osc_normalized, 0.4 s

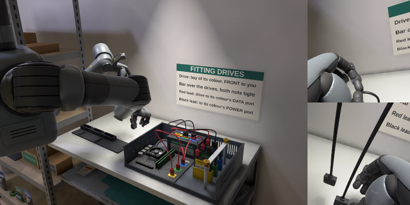R 584 242 96, -4 30 -95, 99 15 1, 26, tips 17 26 124, 25 68 124, 6 68 125, -13 40 67. L 565 287 302, 26 -17 -95, -71 -70 -7, 0, tips 18 -38 108, 24 -51 109, 6 -45 65, -13 -42 58. Base. Camera 10 -790 636, 51 79 -34, 83 -55 -3

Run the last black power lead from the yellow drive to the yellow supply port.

[0.000, 0.000, 0.000, 0.000, 0.000, 0.000, 0.45, 0.000, 0.000, 0.000, 0.000, 0.000, 0.000, 0.000, 0.000, 0.000, 0.000, 0.000, 0.000, 0.000, 0.000, 0.000, 0.000, 0.000, 0.000, 1.00, 0.000, 0.000, 0.000, 0.000, 0.000, 0.000, 0.000, 0.000, 0.000, 0.000, 0.000, 0.000, 0.000, 0.000, 0.000]
